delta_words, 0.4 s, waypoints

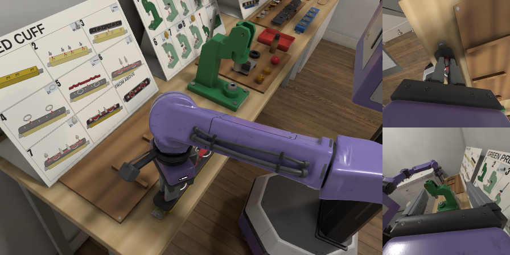R 154 299 964, -43 7 -90, -87 22 44, 94. L 6 526 332, 0 100 0, -46 0 89, 14. Camera 574, 7 71 70, 100 -10 0

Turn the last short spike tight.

R right 0 L right 0 cw 28 close 14
